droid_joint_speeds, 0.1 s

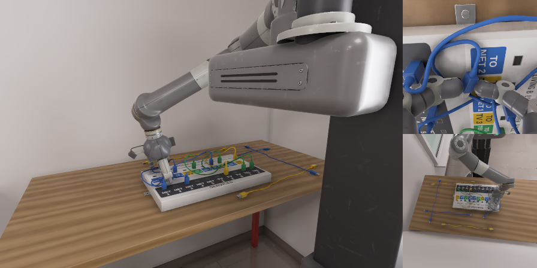R joints 29 94 61 102 101 -88 -66, 527 111 43, 0 -21 -98, 99 -16 4, 13, tips 0 -20 158, 30 126 156, 0 16 159, -30 123 159. Torso joints 965. Base. Camera -217 405 404, 83 -50 -23, -52 -85 -1

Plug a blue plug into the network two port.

[0.00, 0.00, 0.00, 0.00, 0.00, 0.00, 0.00, 1.00, 0.000, 0.041, -0.027, 0.000, -0.020, 0.014, 0.000, -0.054, -0.044, 0.000, -0.037, 0.025, 0.000, 0.000, 0.000, 0.00]
